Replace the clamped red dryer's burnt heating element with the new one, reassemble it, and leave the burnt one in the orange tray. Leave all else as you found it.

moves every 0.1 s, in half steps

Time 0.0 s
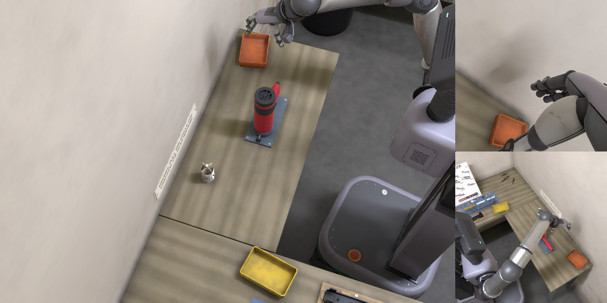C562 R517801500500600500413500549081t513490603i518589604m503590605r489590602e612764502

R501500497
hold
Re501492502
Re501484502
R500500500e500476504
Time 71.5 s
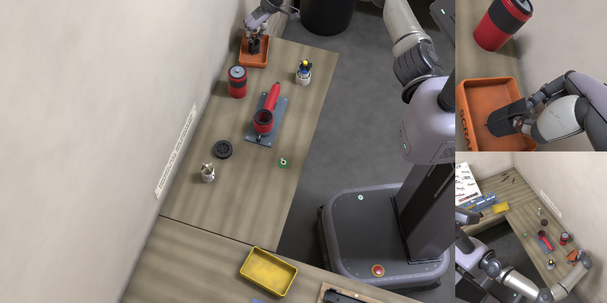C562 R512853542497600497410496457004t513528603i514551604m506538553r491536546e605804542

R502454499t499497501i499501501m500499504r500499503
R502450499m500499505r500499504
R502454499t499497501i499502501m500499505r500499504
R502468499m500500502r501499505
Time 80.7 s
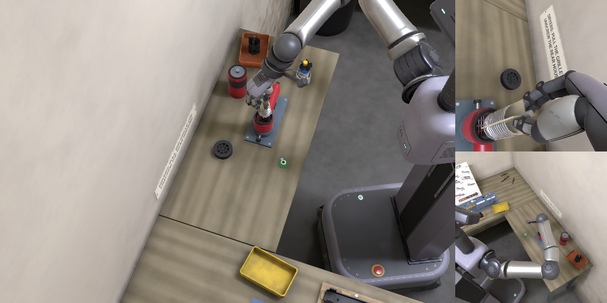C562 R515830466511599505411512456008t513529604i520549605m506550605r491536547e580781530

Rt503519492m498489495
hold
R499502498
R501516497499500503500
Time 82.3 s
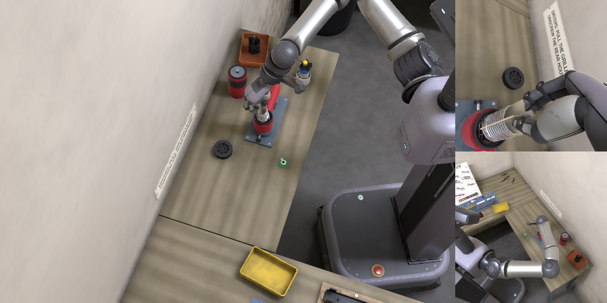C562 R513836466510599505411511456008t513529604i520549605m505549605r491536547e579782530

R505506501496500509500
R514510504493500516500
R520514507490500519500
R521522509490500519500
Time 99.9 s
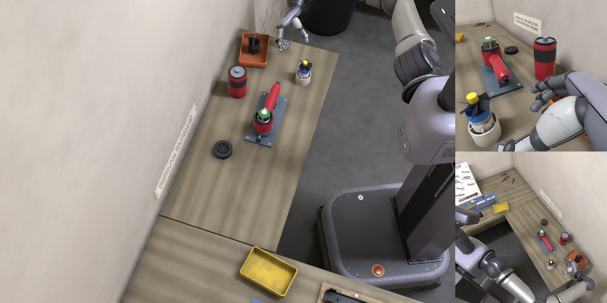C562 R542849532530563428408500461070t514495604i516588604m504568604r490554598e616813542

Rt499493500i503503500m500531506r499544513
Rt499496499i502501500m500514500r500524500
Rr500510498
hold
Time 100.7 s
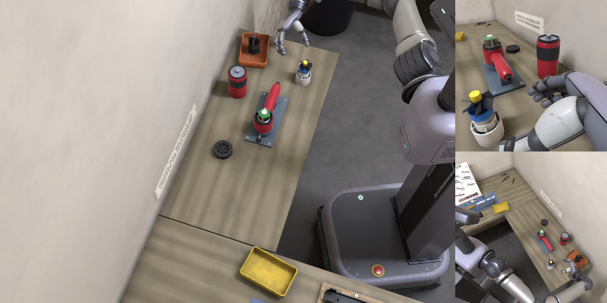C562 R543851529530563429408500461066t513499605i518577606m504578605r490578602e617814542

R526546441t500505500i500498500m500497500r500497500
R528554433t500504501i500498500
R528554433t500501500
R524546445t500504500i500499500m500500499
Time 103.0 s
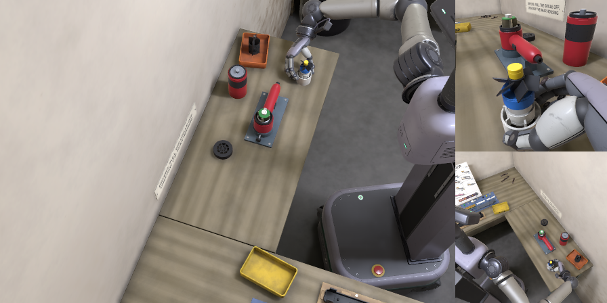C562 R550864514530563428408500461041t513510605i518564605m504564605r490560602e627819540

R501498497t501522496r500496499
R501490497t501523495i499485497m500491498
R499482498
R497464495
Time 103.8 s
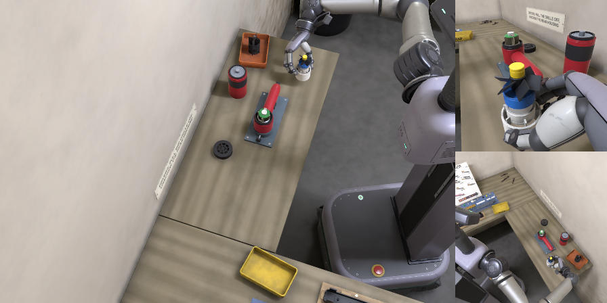C562 R547853511530563429408500461040t513511604i517564605m503564605r489559602e627817540

R450420429
R440430415500502500500
R434442404
R431450399
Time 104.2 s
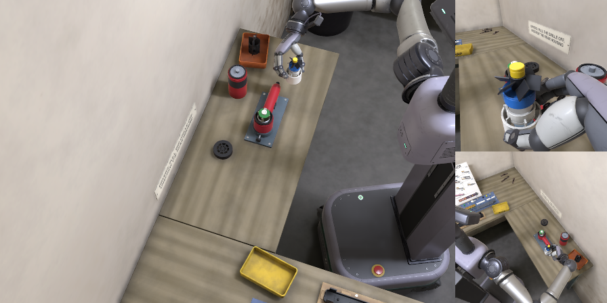C562 R538840498530563429408500461040t513511604i517564605m503564605r489559602e619812542

R430456397
R431460399498502501500
R432466401
R440482412
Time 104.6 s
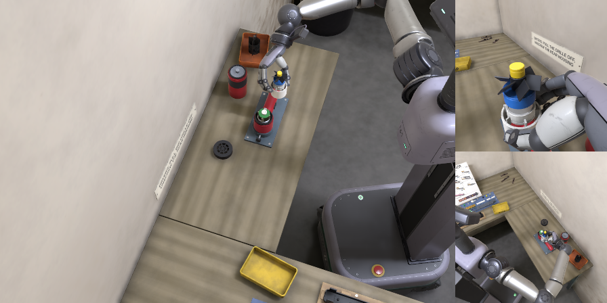C562 R525833480530563428408500462040t513511604i517564605m503564605r489559602e605803542

R447498424
R460510442
R472512459
R484508477
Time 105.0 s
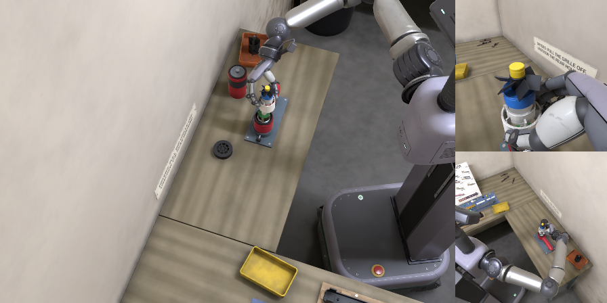C562 R517834469529563428408500462040t513511604i517564605m503564605r489559602e593796539

hold
R500500496t500524495
hold
hold
hold
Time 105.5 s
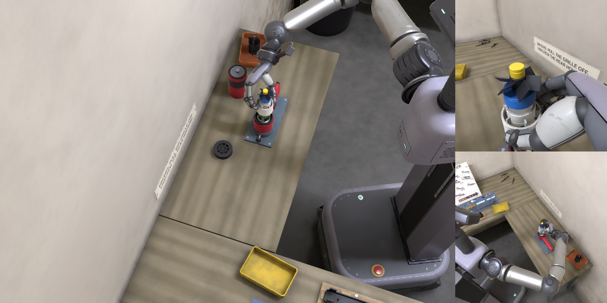C562 R517834468529563428407499462040t513511604i517564605m503564605r489559602e592795539

R502498499
hold
R503498501
hold
R502498499
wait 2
R498506497503500501500
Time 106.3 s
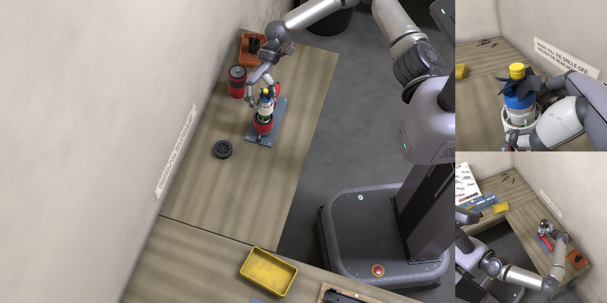C562 R517834468529563428407499462040t513511604i517564605m503564605r489559602e592795539

R498518497
R498530497
R498538497501500502500
R499536498
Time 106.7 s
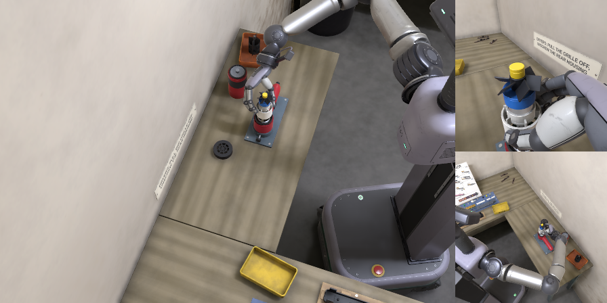C562 R516840468529564429407499462040t513511604i517564605m503564605r489559602e591795538

R499530498
R499520498
R499514498501498502500
R501508497501496502500
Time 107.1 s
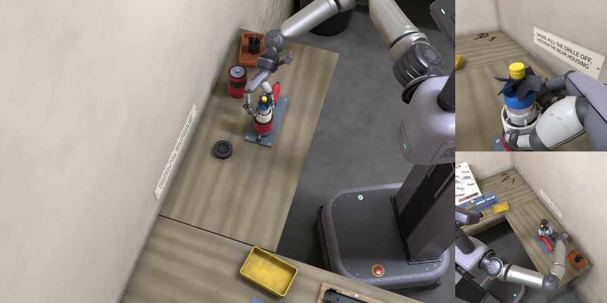C562 R516844468529564429408499462040t513511604i517563605m503564605r489559602e589796538

R501502497501494502500
R502502496500494500500
R502502496500494500500
R503502498501494497500
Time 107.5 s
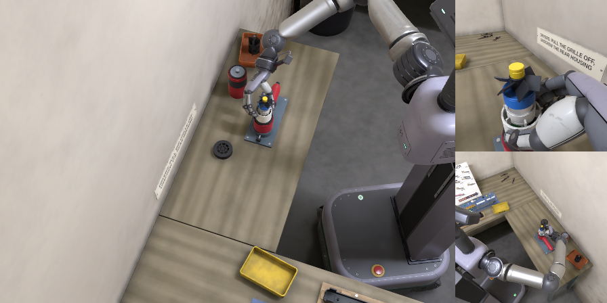C562 R516844468531564430409498459040t513511604i517563605m503564605r489559602e588796537

R503500498502494499500
R502500499502494499500
R500498500500494500500
R499500498500494500500
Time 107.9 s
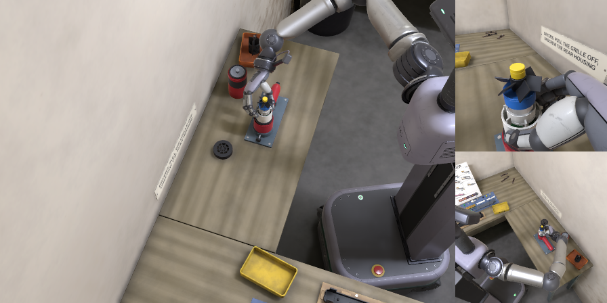C562 R516844468534564431411499455040t513511604i517563605m503564605r489559602e587795537

R499502498500494500500
R498504497500496500500
R501506497
hold
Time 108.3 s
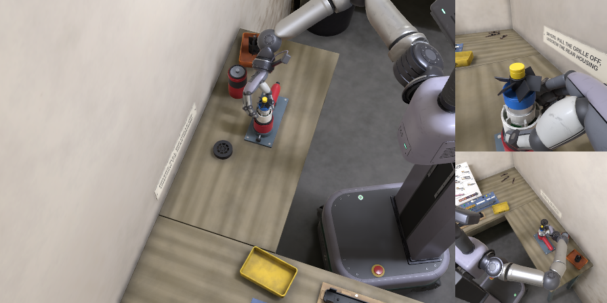C562 R516845468535564432412498453040t513511604i517563605m503563605r490559601e586795536

hold
hold
R499494498
R499488498
R499490498500502500500
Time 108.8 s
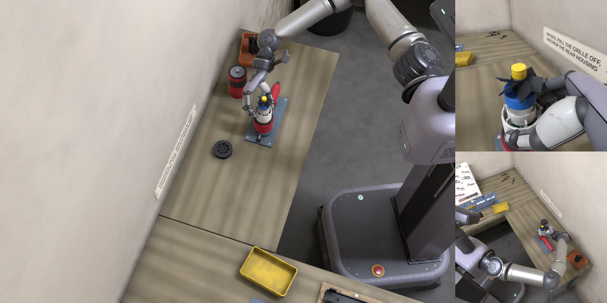C562 R516844468535564432412499453040t513511604i517563605m503563605r489558602e586795536

R500498500500504500500
R503502501500506500500
R503502501500506500500
R504500500500506500500
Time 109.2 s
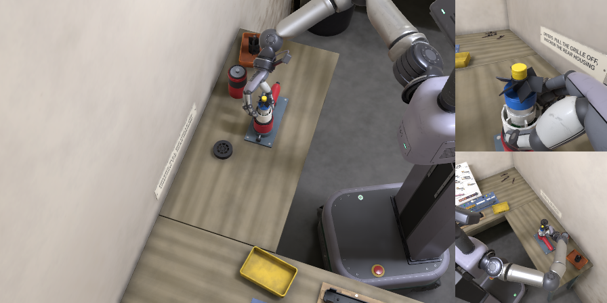C562 R516844468533564431410499456040t513511604i517563605m503563605r489558602e587795537

R506498499
R505498497500504500500
R503498494
R500498493500498500500
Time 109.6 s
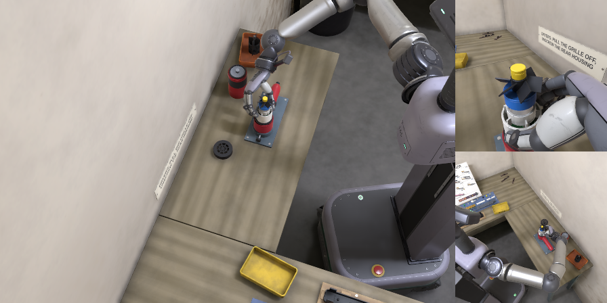C562 R516844468531564430409499458040t512511604i517563605m503564605r489559602e588796537

R499498494500496500500
R497498495500494500500
R496498498500494500500
R499500498500494500500
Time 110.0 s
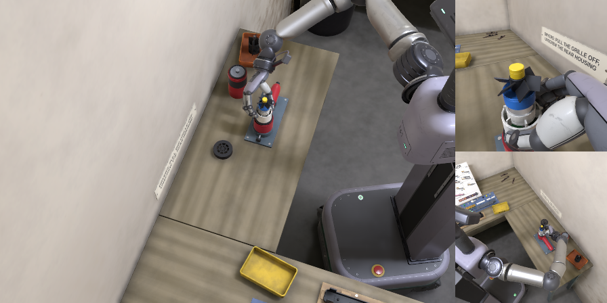C562 R516844468534564431411499455040t512511604i517563605m503563605r489559602e587795536

R500502500
R502504499500496500500
R502506499
hold
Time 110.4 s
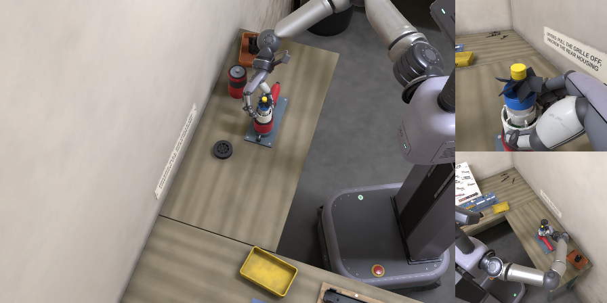C562 R516845468535564432412498453040t512511604i517563605m503563605r490559602e586795536

hold
Ri500486497r500499500
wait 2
R499494498
R497488499
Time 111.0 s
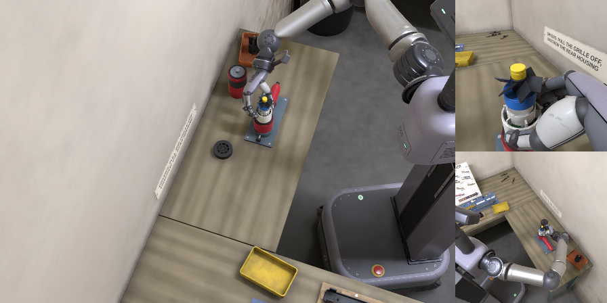C562 R516844468535564432412498453040t512511604i518563605m503564605r490559602e586795536

R497490499502502499500
R500496500500506500500
R503502501
R504502502500506500500
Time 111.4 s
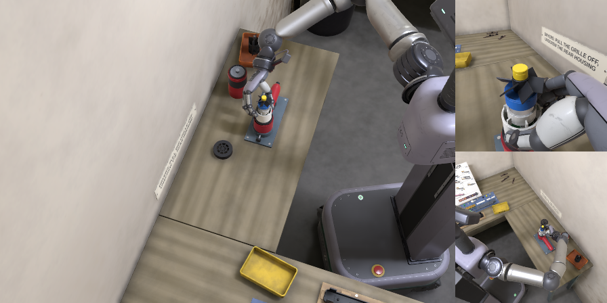C562 R516844468534564431411499455040t512511604i518563605m503564605r490559602e586795536

R504500500500506500500
R506498499500506500500
R507498496500506500500
R506498494
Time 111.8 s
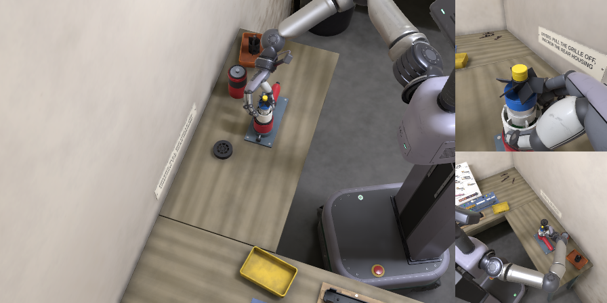C562 R516844468531564430409499458040t511511604i518563605m503564605r490559602e588795537

R503498494
R500498493500498500500t503524495m501492498
R499498494500496500500
R497498495500494500500
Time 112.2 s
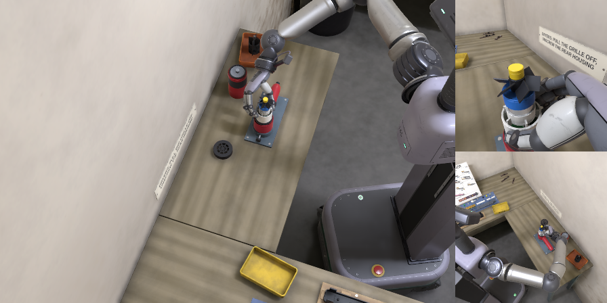C562 R516844468532564430410499457040t512511604i518563605m504564605r490559602e588795537

R495498496500494500500
R496498498500494500500
R497500499
R500504500501496502500
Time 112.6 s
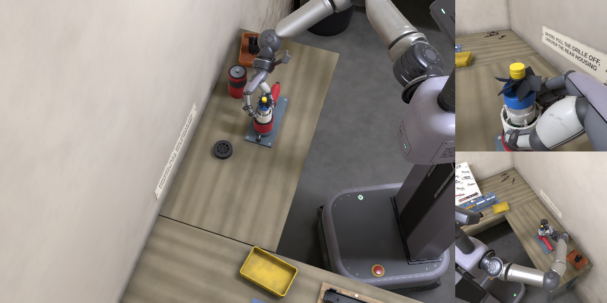C562 R516844468535564432411499454040t513511604i518563605m504563605r490559602e586795536

R502506499
R503506498500498500500
hold
hold
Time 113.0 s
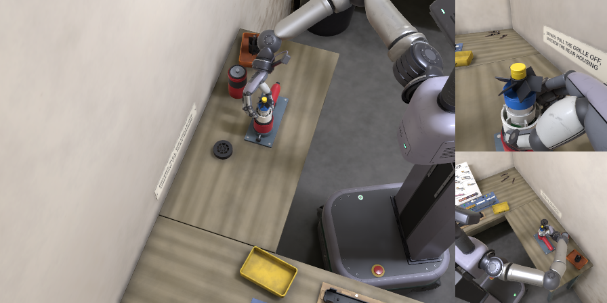C562 R516845468535564432412499453040t513511604i518563605m504564605r490559602e586795536

hold
R503502498500502500500t501512499i500493499m500496500r500499500
R503500498500504500500t500499500i500499500m500499500r500499500
Rt500499500i500501500m500501500r500501500
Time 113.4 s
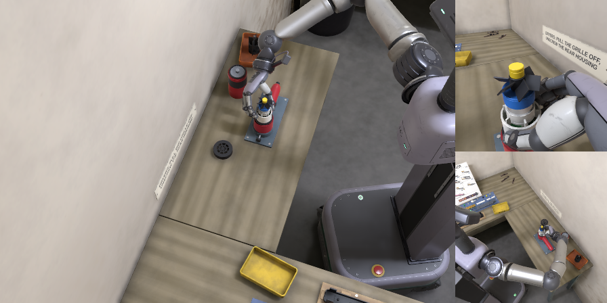C562 R516845468534564431411498454042t513509605i518564605m504564606r490560602e586795536

R503500498500506500500t500498500i500503500m500503500r500503500
Rt500497500i500504500m500504500r500504500
R500496500500506500500t500494500i500508500m500508500r500511500
R495488507t500487500i500515500m500515500r500523500
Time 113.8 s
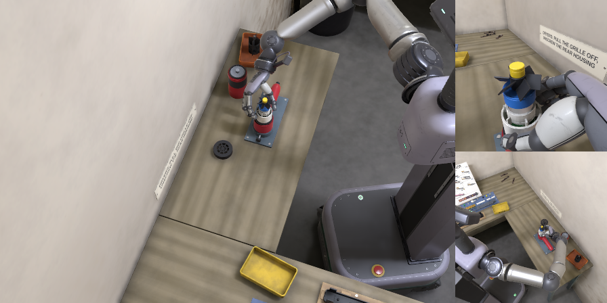C562 R516845468532564430410499457054t513504605i518571605m504571606r490569602e587795537

R490478519t500484499i500516500m500519500r500521500
R486468531t500489499
R482462540503500501500i500507499r500506500
R481462539509494504500
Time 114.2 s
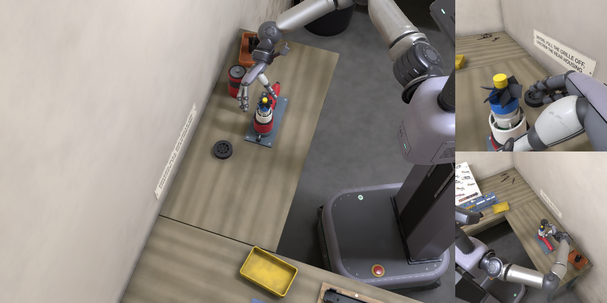C562 R514840474531565431409499458081t513491604i518587605m504587606r490588602e588795537

R480468537519488510500
R480476534527484515500
R480482534532480516500
R480486537533480518500
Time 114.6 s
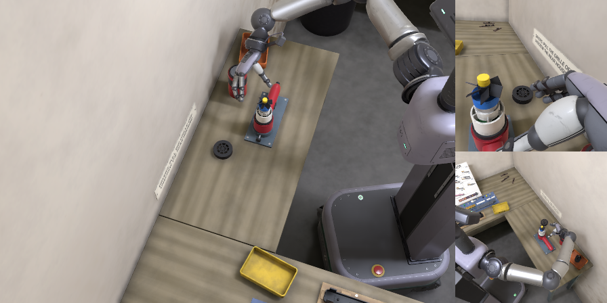C562 R510836481532577445414499449081t513491604i518588605m504588606r490588602e587792536

R480488537533478521500
R479490535531478522500
R480492534532478523500
R480492534532480523500
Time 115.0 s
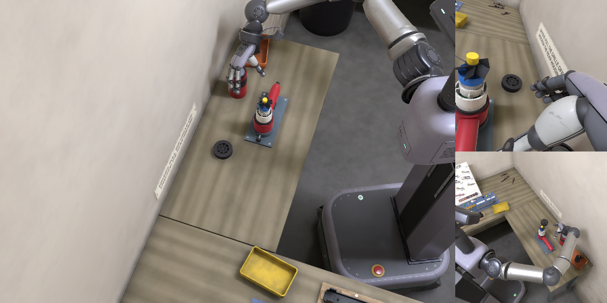C562 R506835488527590465422499438081t513491604i518588605m504588606r490588602e583788534

R481492536530480524500
R481494536528480525500
R481494536528478525500
R481496536528478528500
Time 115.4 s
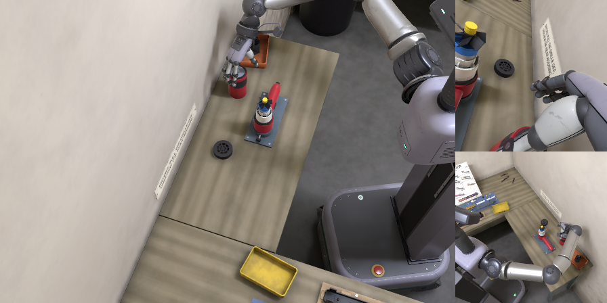C562 R502835495516597484430499428081t513491604i518588605m504588606r490588602e583786533

R481496536528480528500
R484498532524482526500
R486498529520484523500
R492498518
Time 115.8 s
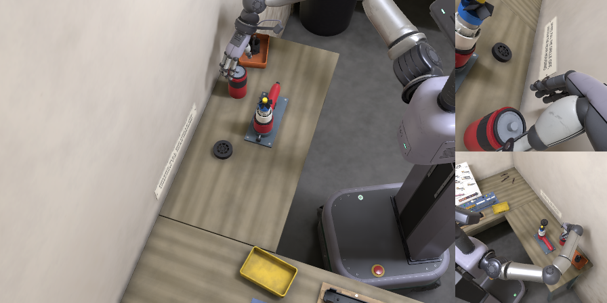C562 R499835502502600498439500421081t513491604i518588605m504588606r490588602e583786533

R496496509507494508500
hold
R501498497
hold
hold
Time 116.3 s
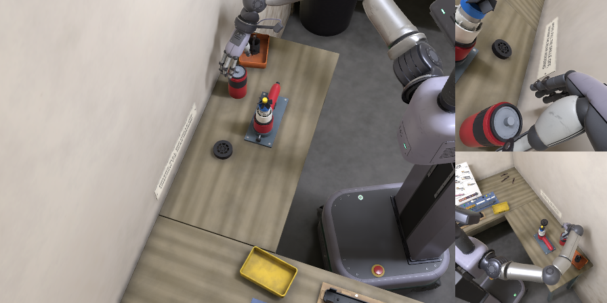C562 R499835502500600500440500420081t513491604i518588605m504588606r490588602e583786533

hold
R502512499t500507501i500494501m500496500r500495500
R503528498
R503548498i500495500m500496499r500496500
R503558498t500501500i500501500m500501500r500497500
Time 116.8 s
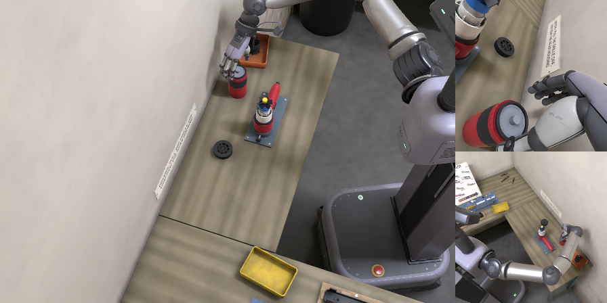C562 R499839502500600500440500420072t513497605i518581606m504584605r490584602e583787534

R502556499t500507501i500497501m500499500r500498500
R502544499t499500500i500499500m500498500
R501526497t500507501i500496500m500497500
R501512497t500514500i499492500m500495500
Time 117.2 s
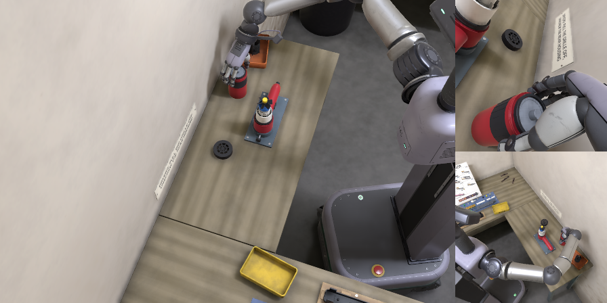C562 R499847503500600500440500420067t513501605i518580606m504582605r490582602e582789534

Rt500497499i500502499m500499500
hold
Rt500490499
Rt500502500i500496500m500496500r500496500
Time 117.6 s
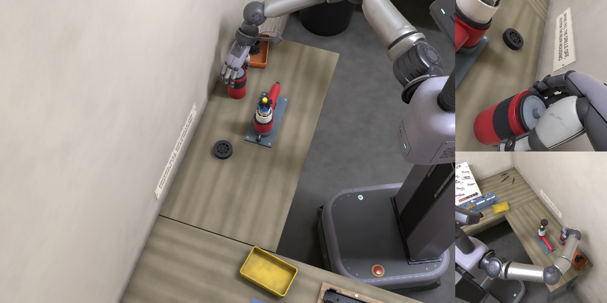C562 R499848502500600500440500420069t513499605i518581605m504581605r490582602e582789533

Rt500504500i500494500m500495500r500495500
Ri500494500m500495500r500495500
Rt500503500i500494500m500495500r500495500
Rt500504500i500494500m500495500r500495500
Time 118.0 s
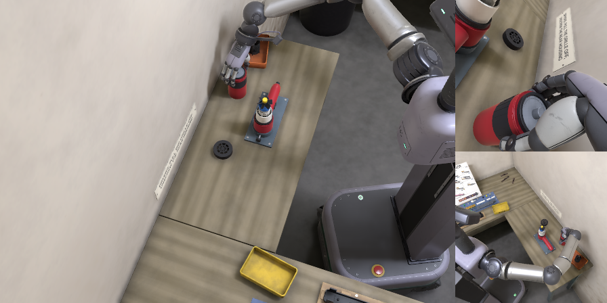C562 R499848502500600500440500420058t513503605i518574605m504575605r490576602e582789533

Ri500494500m500495500r500495500
Rt500503500i500495500m500495500r500495500
Ri500498500m500499500r500494500
Rt500512500i500494500m500498500
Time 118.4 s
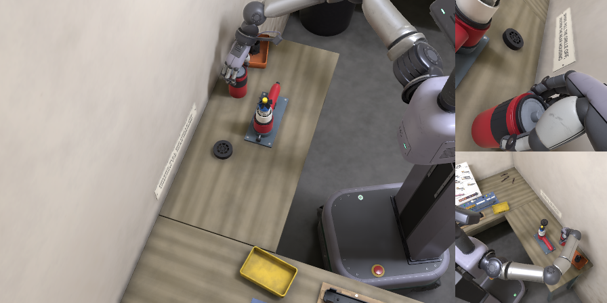C562 R499848502500600500440500420053t513504605i518569605m504571605r490569602e582789533

Rt501521498i500490499m500496499
R502496499t501523498i499488499m500494499
R502490499t501522497i499487499m500492499r500497499
R501480497t501522497
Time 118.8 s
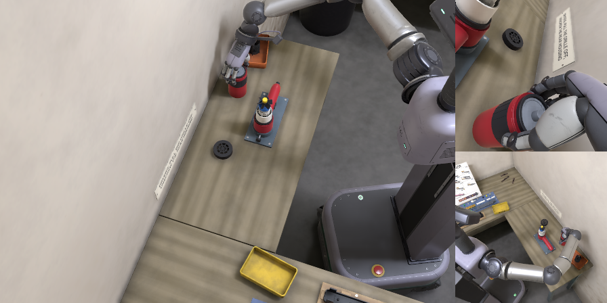C562 R499847503500600500440500420050t513507605i518569605m503571605r490567602e582789534

R503464494500496500500i499486498r500496500
R506450490500492500500r500497500
R511430480500486500500e507488500
R517414469500482500500e507486500
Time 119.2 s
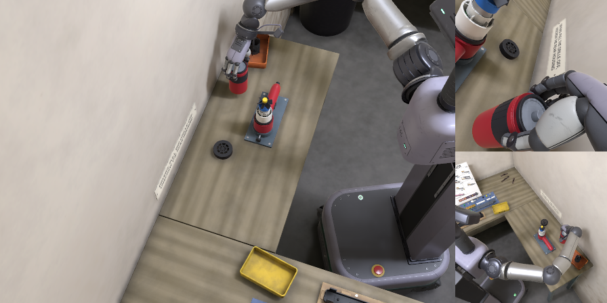C562 R500838500500600500444500417050t513507605i518568605m503571605r489566602e583787534

R525400458500480500500
R530392448500478500500
R533390442500476500500
R536390438500476500500
